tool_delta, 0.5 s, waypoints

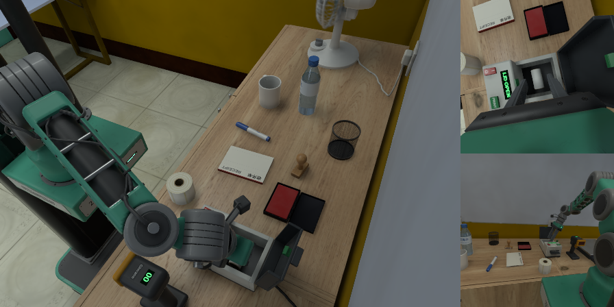R -33 699 310, 17 93 34, 89 0 -46, 49. Camera 804, -5 76 64, 100 7 0

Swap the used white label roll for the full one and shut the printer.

R473499566499500500492
